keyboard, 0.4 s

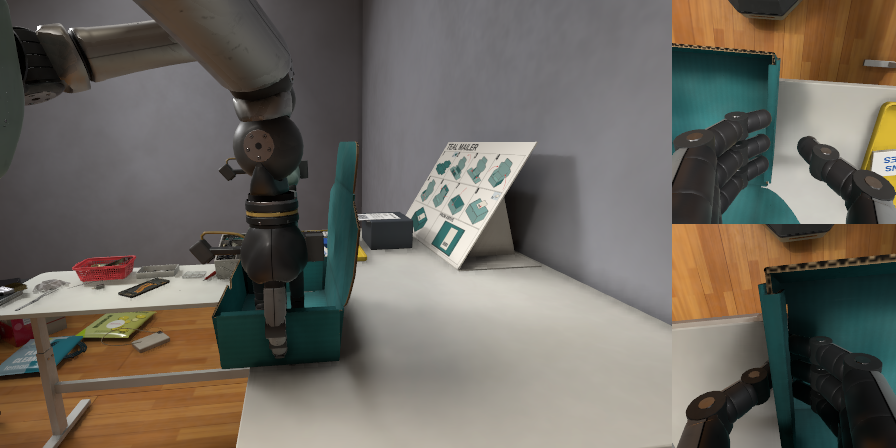R -72 237 409, 1 100 -3, -10 3 99, 3, tips 0 -10 143, 23 11 145, 0 11 145, -23 11 146. L -101 162 644, 1 100 -1, -11 1 99, 23, tips 0 21 145, 23 -20 147, 0 -20 146, -23 -20 146. Base. Camera 269, 0 22 98, 100 1 0

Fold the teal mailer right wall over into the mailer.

R> w1 x3 L> w1
